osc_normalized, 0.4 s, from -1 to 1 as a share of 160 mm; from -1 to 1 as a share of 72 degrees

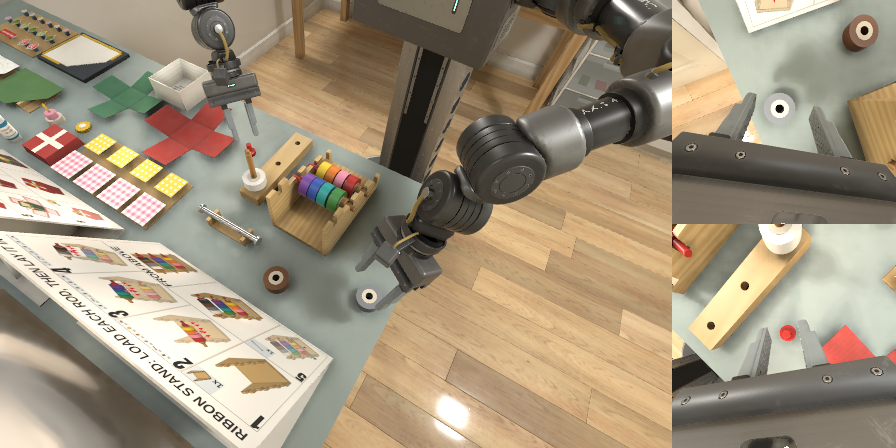R 530 -196 889, 22 40 -89, 87 -50 0, 34. L 676 243 897, 39 -22 -89, -50 -87 0, 66. Camera 903 304 1437, -45 -29 -84, -58 81 3

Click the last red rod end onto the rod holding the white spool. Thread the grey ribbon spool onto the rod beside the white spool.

[0.000, 0.000, 0.000, 0.000, 0.000, 0.000, 0.38, 0.000, 0.012, -0.057, -0.002, 0.002, -0.001, -0.20]
